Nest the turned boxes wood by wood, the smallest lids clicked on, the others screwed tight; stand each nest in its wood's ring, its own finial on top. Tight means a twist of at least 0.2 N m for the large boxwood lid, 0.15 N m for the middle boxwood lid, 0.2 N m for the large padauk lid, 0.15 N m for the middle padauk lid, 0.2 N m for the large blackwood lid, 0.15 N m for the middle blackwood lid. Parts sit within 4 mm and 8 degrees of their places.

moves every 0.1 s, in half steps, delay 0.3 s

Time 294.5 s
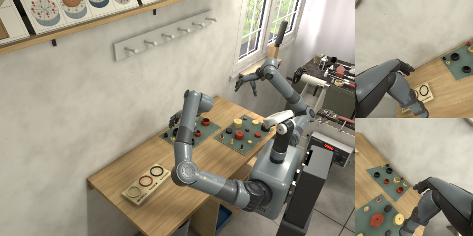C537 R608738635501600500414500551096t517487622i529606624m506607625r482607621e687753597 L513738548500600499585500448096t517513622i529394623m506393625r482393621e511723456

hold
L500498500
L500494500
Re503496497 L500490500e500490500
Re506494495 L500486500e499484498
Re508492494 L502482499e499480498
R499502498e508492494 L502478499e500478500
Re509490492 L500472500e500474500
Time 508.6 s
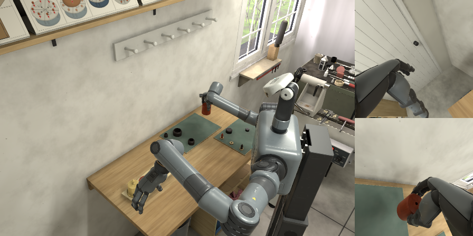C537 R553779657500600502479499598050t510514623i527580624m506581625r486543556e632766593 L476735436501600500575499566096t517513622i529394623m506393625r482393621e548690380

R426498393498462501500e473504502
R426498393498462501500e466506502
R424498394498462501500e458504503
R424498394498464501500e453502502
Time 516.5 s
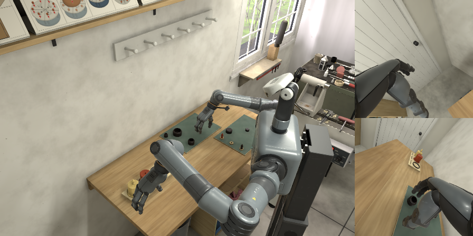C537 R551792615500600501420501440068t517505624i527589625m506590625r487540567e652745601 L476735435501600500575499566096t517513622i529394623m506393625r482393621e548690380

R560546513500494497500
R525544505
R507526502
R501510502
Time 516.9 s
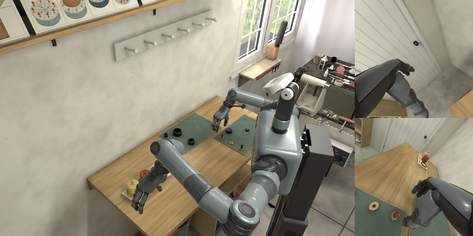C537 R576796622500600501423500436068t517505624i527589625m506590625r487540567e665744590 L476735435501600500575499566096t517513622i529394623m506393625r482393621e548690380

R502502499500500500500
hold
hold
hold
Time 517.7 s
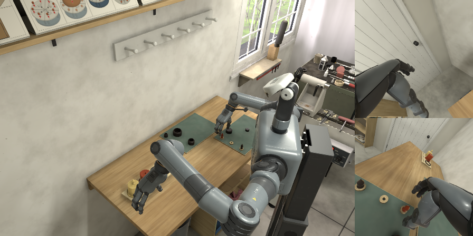C537 R579803623501600501424501435068t517505624i527589625m506589625r487540567e666745589 L476735435501600500575499566096t517513622i529394623m506393625r482393621e548690380

R500526500t500509500i499489500m500489500
R498522501t500509500i500495500m500494500
R500518500t500503500i500497500m500496500
R500514500t500503500
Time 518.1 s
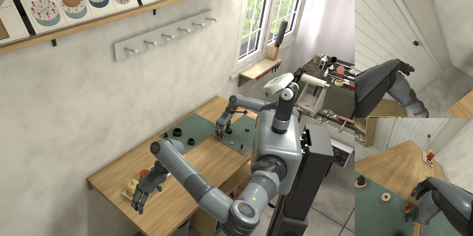C537 R580808623501600501424501435044t517516624i526576625m506576625r487540567e665747589 L476735435501600500575499566096t517513622i529394623m506393625r482393621e548690380

R500510500t500505499i500495499m500495499r500500499
R500508500t500502500i500499500m500499500r500500501
Rr500500501
hold
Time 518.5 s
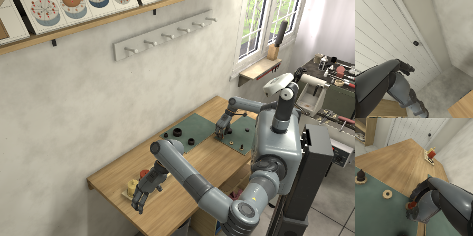C537 R580812623501600501424501435030t517523624i526570625m506569625r487540567e664748588 L476735435501600500575499566096t517513622i529394623m506393625r482393621e548690380

Rm500501500
Rr500500499
Rt500503500i500497500m500496500
Rt500506500i500495500m500495500
R500498500i499495500m500494500
Rt500505500i499495500m500494500
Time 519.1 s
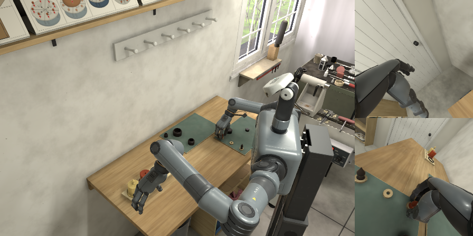C537 R580813623501600501424501435027t517525624i525568625m506568625r487540567e664748588 L476735435501600500575499566096t517513622i529394623m506393625r482393621e548690380

Rt500505500i499495500m500494500
Rt500505500i499494500m500494500
Rt500505500i499494500m500494500
Rt500502499i500498499m500498499
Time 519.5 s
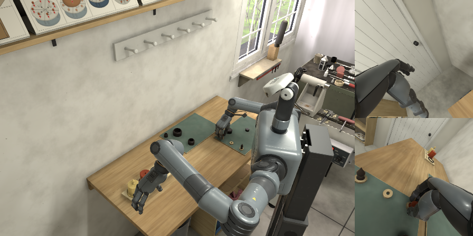C537 R580813623501600501424501435015t517531624i525563625m506562625r487540566e664748588 L476735435501600500575499566096t517513622i529394623m506393625r482393621e548690380

Rt501508497i500497498m500497497r500500499
Rt502514495i500494497m500494496r500500497
Rt502517494i499492497m500493496
Rr500500497
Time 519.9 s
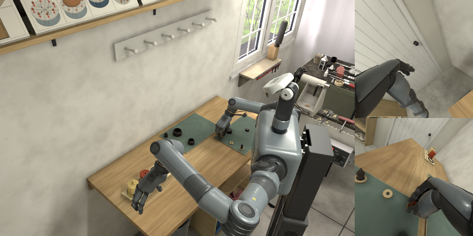C537 R580813623501600501424501435009t517533624i525558625m506557625r487540566e664748588 L476735435501600500575499566096t517513622i529394623m506393625r482393621e548690380

Rt501515495r500500497
R500496500r500500497
R500474500r500500497
R500444500
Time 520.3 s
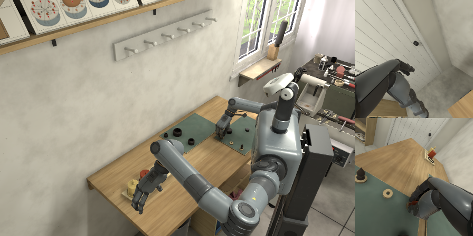C537 R580813623501600501424501435006t517535623i525559624m506557624r487540563e664748588 L476735435501600500575499566096t517513622i529394623m506393625r482393621e548690380

R502410499500502500500r500501497e518468506
R496388498500506500500
R474392490500506500500
R447410479500506500500r500501499
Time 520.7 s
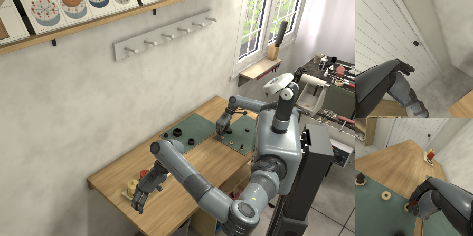C537 R580807623501600501424501435006t517535623i525559624m506557624r487540560e665747589 L476735435501600500575499566096t517513622i529394623m506393625r482393621e548690380

R414444467500506500500
R389476456499506498500
R383492448499506498500e438490553
R384498443498506501500e434488552
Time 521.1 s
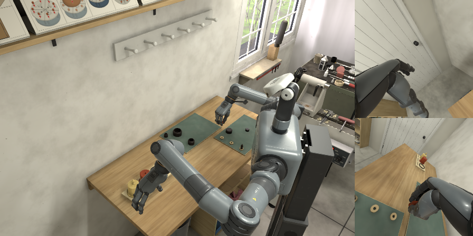C537 R574784621500600502421501438006t517535623i525559624m506557624r487542557e666741592 L476735435501600500575499566096t517513622i529394623m506393625r482393621e548690380

R385500439500506503500
R387500435500506503500
R389498430500506503500
R392500428500506503500
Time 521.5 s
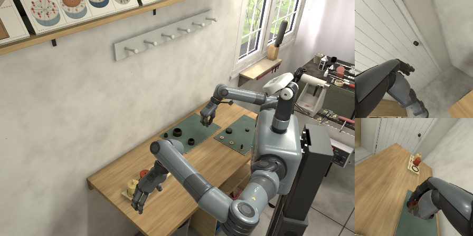C537 R549781610502600501418502442006t517535623i525559624m506557624r487542557e652739603 L476735435501600500575499566096t517513622i529394623m506393625r482393621e548690380

R392500425500506503500
R394500421500506503500e396534502
R399500417500506503500e393544489
R402500412500506503500e393542479
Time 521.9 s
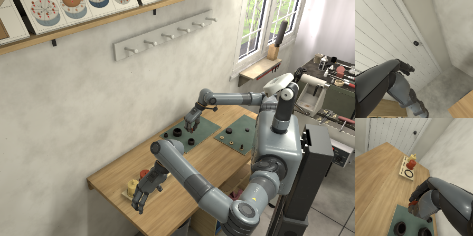C537 R523781593502600501415502447006t517535623i525559624m506557624r487542557e626738613 L476735435501600500575499566096t517513622i529394623m506393625r482393621e548690380

R405500409500506503500e394540471
R406500407501506504500
R410500403503506503500
R415500402501506502500
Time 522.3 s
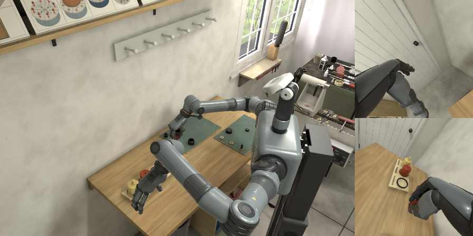C537 R503781577502600501413502451006t516535623i525559624m506557624r487542557e608745610 L476735435501600500575499566096t517513622i529394623m506393625r482393621e548690380

R418500399500506503500
R421502397500506503500
R424512394501506502500
R431524399501506502500
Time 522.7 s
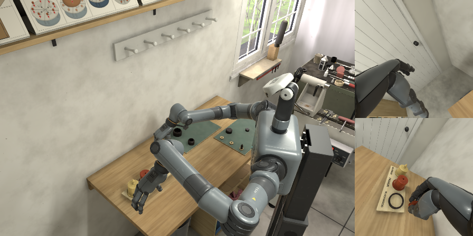C537 R484781557501600501411502455006t516535623i525559624m506557624r487542557e585751601 L476735435501600500575499566096t517513622i529394623m506393625r482393621e548690380

R452536428
R476542461500504503500
R493532485
R500516497
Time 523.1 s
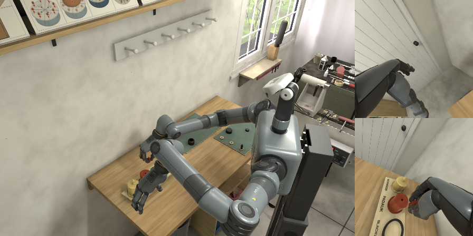C537 R467784535501600501409502460006t516535623i525559624m506557624r487542557e566752585 L476735435501600500575499566096t517513622i529394623m506393625r482393621e548690380

R501506502
hold
hold
hold
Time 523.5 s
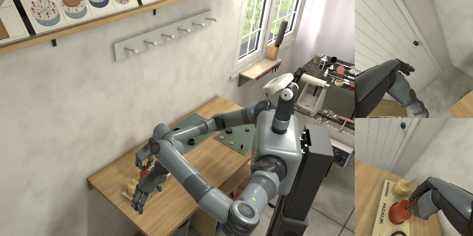C537 R464790530500600501408501461006t516535623i525559624m506557624r487542557e564754580 L476735435501600500575499566096t517513622i529394623m506393625r482393621e548690380

R496510498508500481500
R493520498517500463500
R491520495517500463500
R491518495513500471500
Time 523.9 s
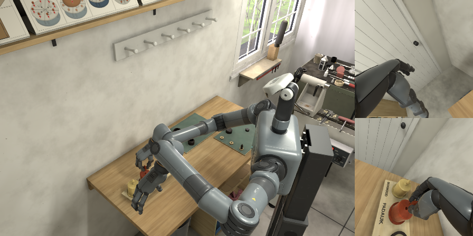C537 R464791530502600502408503461006t516535623i525559624m506557624r487542557e562752578 L476735435501600500575499566096t517513622i529394623m506393625r482393621e548690380

R495512497507500484500
R500506500
R501504502
R500504500t503514495i499491497m500493497r500501499
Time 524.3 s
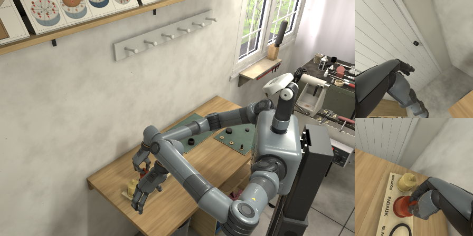C537 R463795530526596512412529463006t516535623i525559624m506557624r487542557e552745569 L476735435501600500575499566096t517513622i529394623m506393625r482393621e548690380

R496504498
R496506498498500501500
R501506502494500515500
R509502505488500530500t501510497i500494498m500496498
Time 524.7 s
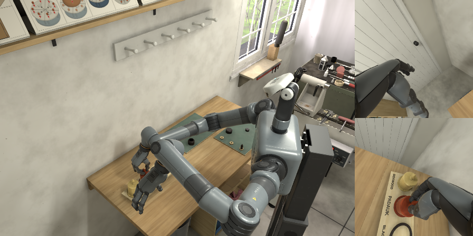C537 R463796530527595512412530463006t517535623i525558624m506557624r486543556e552745568 L476735435501600500575499566096t517513622i529394623m506393625r482393621e548690380

R515500509485500535500t501511497
R515500509484500534500t502512496i499493497m500495498
R508500504489500522500t502514496i499492497m500494498
Rt502515495i499491497m500493497
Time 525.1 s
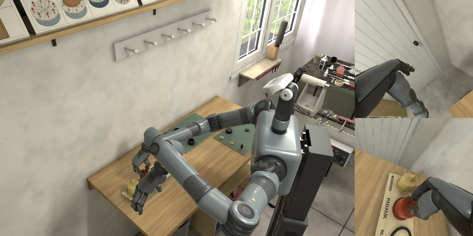C537 R462797530516598509409519462006t517535623i525558624m506557624r486543556e557750573 L476735435501600500575499566096t517513622i529394623m506393625r482393621e548690380

R499500498t501512497i499493498m500494498
Rt501509497m500495498
R501500502t501507498i500495499m500497499
R501502502t500503499i500499499m500499499
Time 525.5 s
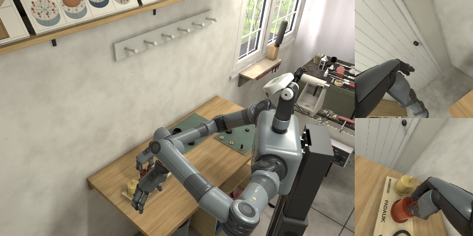C537 R464797530500600501408501461006t517535623i525559624m506557624r486543556e565756579 L476735436501600500575499566096t517513622i529394623m506393625r482393621e548690380

R500504500t500500499i500501500m500501500
R500504500t500499500i500501500m500501500
Rt500499500i500502500m500502500
Rt500498500i500503500m500503500
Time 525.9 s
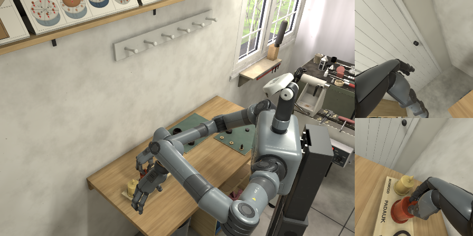C537 R464797530500600501408501461008t517534623i525559625m506558625r486543556e565756579 L476735435501600500575499566096t517513622i529394623m506393625r482393621e548690380

R500496500t500495500i501506500m500507500r500499502
R500476500t500489500i501510500m500512500r500499505
R502454506i501509500m500511500r500499505
R516440536r500499505
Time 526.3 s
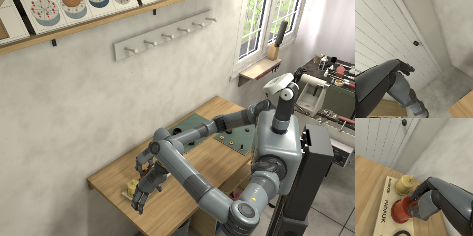C537 R464798530501600501408501461013t517532623i525562625m506561625r486543556e566756579 L476735435501600500575499566096t517513622i529394623m506393625r482393621e548690380

R531440573r500499505
R545460600i500501500r500499505
R554484613e568486571
R559498617
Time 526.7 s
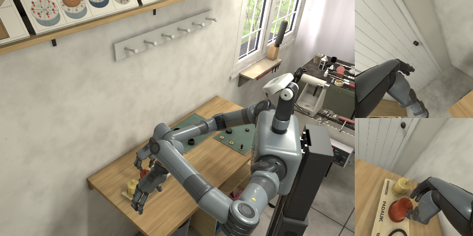C537 R465789533500600501408501461033t517522623i526571625m506572625r487542562e566754582 L476735435501600500575499566096t517513622i529394623m506393625r482393621e548690380

R561500613
R566502609
R569502606
R575502604
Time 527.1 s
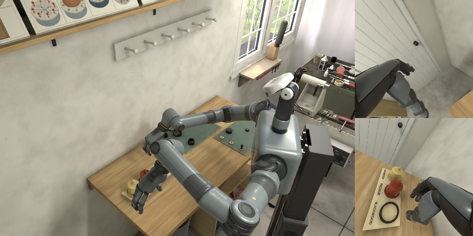C537 R478783560500600501408500461035t517521623i526572625m506573625r487541566e585750600 L476735436501600500575499566096t517513622i529394623m506393625r482393621e548690380

R579502603
R582502598
R587502594
R592500590
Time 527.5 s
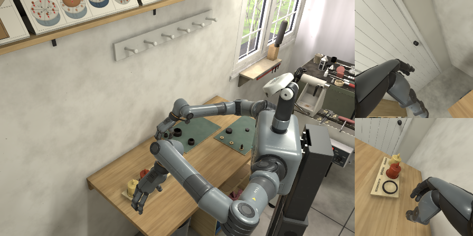C537 R491783580500600501408500461035t517521623i526572625m506573625r487541566e599747608 L476735435501600500575499566096t517513622i529394623m506393625r482393621e548690380

R594500586
R598502582
R603502579
R608502575e588488478
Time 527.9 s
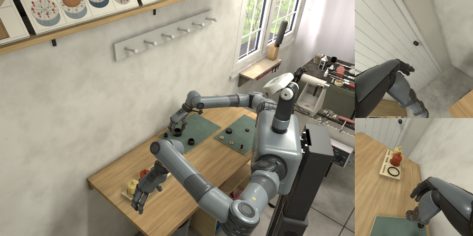C537 R510783601500600501408500461035t517521623i526572625m506573625r487541566e620738613 L476735435501600500575499566096t517513622i529394623m506393625r482393621e548690380

R611502570
R613502563
R616502557500502497500
R620502552
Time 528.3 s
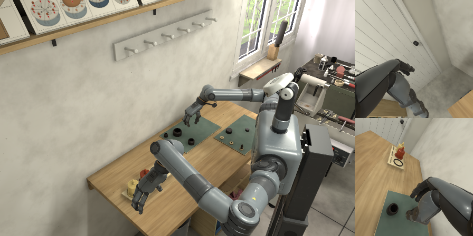C537 R532783618500600501408500460035t517521623i526572625m506573625r487541566e640732611 L476735435501600500575499566096t517513622i529394623m506393625r482393621e548690380

R622502548
R622502542
R623502537
R626504531
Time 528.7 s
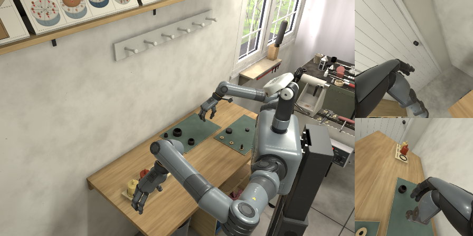C537 R557783630500600501408500460035t517521623i526572625m506573625r487541566e657734602 L476735435501600500575499566096t517513622i529394623m506393625r482393621e548690380

R628504527
R629502522e535518445
R629504519e523536445
R627514513e517536448
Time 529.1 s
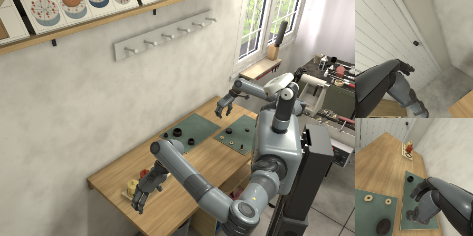C537 R583783638500600501408501460035t517521623i526572625m506573625r487541566e670736591 L476735435501600500575499566096t517513622i529394623m506393625r482393621e548690380

R620528508499500498500
R591562504
R555592501
R524588501
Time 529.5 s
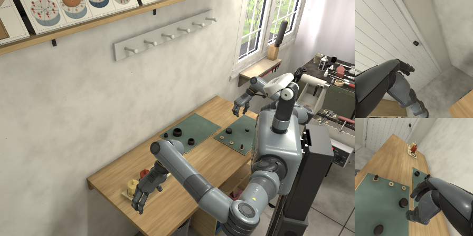C537 R614784643500600502408500460035t517521623i526572625m506573625r487541566e677743577 L476735435501600500575499566096t517513622i529394623m506393625r482393621e548690380

R507566499
R499536498
R499514498
hold
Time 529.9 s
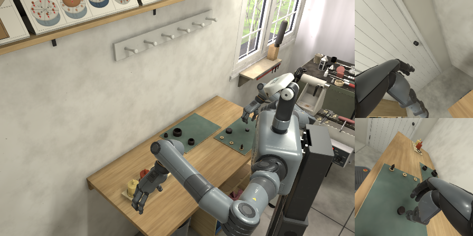C537 R624799644500600501408500460035t517521623i526572625m506573625r487541566e676746574 L476735435501600500575499566096t517513622i529394623m506393625r482393621e548690380

R502500499
hold
hold
R500524500
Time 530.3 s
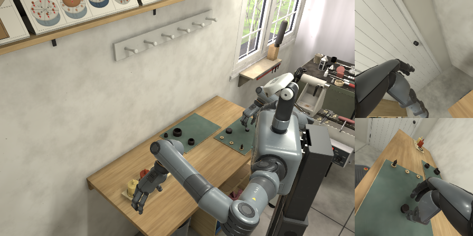C537 R624804644501600501408501460035t517521623i526572625m506573625r487541566e675748574 L476735435501600500575499566096t517513622i529394623m506393625r482393621e548690380

R500544500
R499544498
R499536498
R500524500
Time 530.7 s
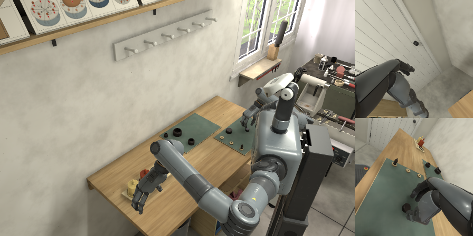C537 R624809644501600501408501460035t517521623i526572625m506573625r487541566e674750574 L476735435501600500575499566096t517513622i529394623m506393625r482393621e548690380

R500512500
hold
hold
R500500500
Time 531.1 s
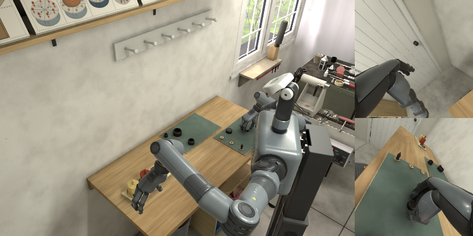C537 R624815644501600501408501460035t517521623i526572625m506573625r487541566e673751574 L476735435501600500575499566096t517513622i529394623m506393625r482393621e548690380

hold
Rt500502500i500497500m500497500
Rt500505500i500495500m500495500
Ri500495500m500495500
Rt500504500i499495500m500495500
Rt500503500i499495500m500495500
Rt500503500i499494500m500495500
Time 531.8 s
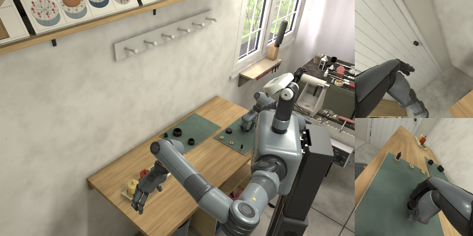C537 R624815644501600501408501460030t517523623i526570625m506570625r487541566e673751574 L476735435501600500575499566096t517513622i529394623m506393625r482393621e548690380

Rt500501500i499494500m500494500
Rt500502499i500497499m500498499
Rt501509498i500496498m500497498r500500498
Rt502517496i500494498m500495497r500500497
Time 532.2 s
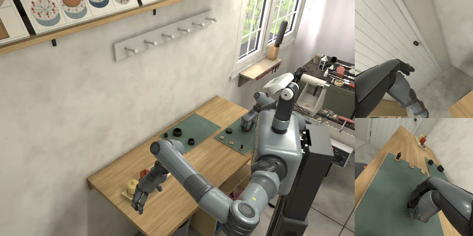C537 R624815644501600501408501460021t517527624i525565625m506564625r487541566e673751574 L476735435501600500575499566096t517513622i529394623m506393625r482393621e548690380

Rt502515496
Rt501511497i500495498m500495498r500500497
Rr500500497
hold
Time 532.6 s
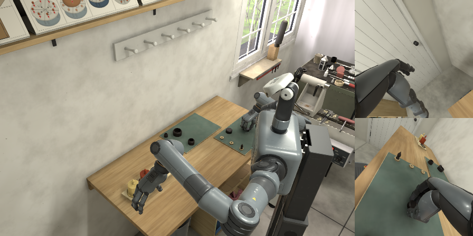C537 R624815644501600501408501460019t517528623i525563625m506563624r487541565e673751574 L476735435501600500575499566096t517513622i529394623m506393625r482393621e548690380

Rr500500497
R500496500
R497472500
R489448499r500501498
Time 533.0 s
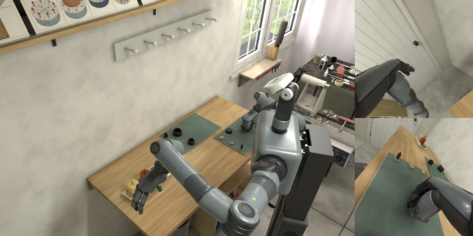C537 R624815644501600501408501460019t517528623i525564624m506563624r487541561e673751574 L476735435501600500575499566096t517513622i529394623m506393625r482393621e548690380

R449444495
R406452489e492494522
R380472489r500501499
R372492488
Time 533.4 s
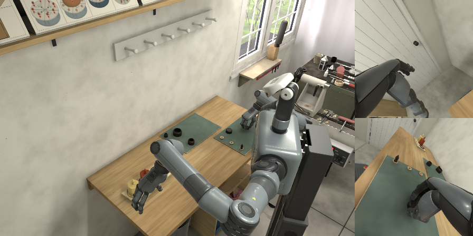C537 R622808643501600501408501461019t517528623i525564624m506563624r487541558e674750574 L476735435501600500575499566096t517513622i529394623m506393625r482393621e548690380

R371498487r500501499
R372498486t501513497i500493499m500494498
R371500484t501514496i499493498m500493497
R371500484t501515496i499492498
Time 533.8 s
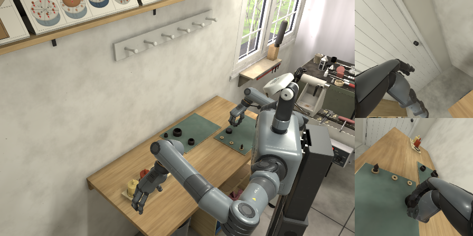C537 R599803641501600501408502460019t517528623i525564624m506563624r486542557e669751580 L476735435501600500575499566096t517513622i529394623m506393625r482393621e548690380

R371498484m500492497
R371500484
R371500487
R371500487
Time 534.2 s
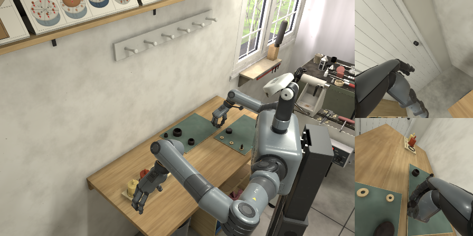C537 R571803637501600501408502460018t517529623i525563624m506563624r486543556e657755590 L476735435501600500575499566096t517513622i529394623m506393625r482393621e548690380

R371500484
R370500483500500503500
R370500483
R370500483
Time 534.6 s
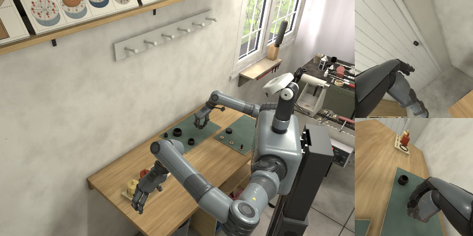C537 R542803634501600501408502461018t516529623i525563625m506563624r486543556e638757599 L476735435501600500575499566096t517513622i529394623m506393625r482393621e548690380

R371500484
R375498483
R398498485501498502500
R429498489
